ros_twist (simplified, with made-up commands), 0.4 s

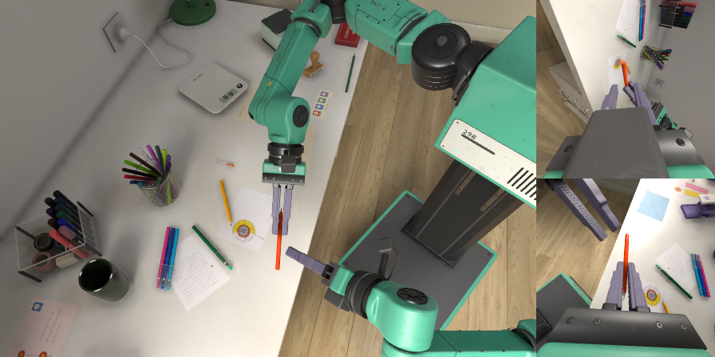R 438 -246 118, 55 43 -71, 64 -77 4, 8. L 460 -174 138, 5 -85 -52, 40 -46 79, 28. Camera 638 -30 800, -33 -40 -86, -71 70 -5

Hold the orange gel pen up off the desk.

right_twist: {linear: {x: 0.002, y: 0.001, z: 0.000}, angular: {x: 0.00, y: 0.00, z: 0.00}}
right_gripper: {position: 0.000}
left_twist: {linear: {x: 0.001, y: -0.063, z: -0.040}, angular: {x: 0.00, y: 0.00, z: 0.02}}
left_gripper: {position: 0.028}
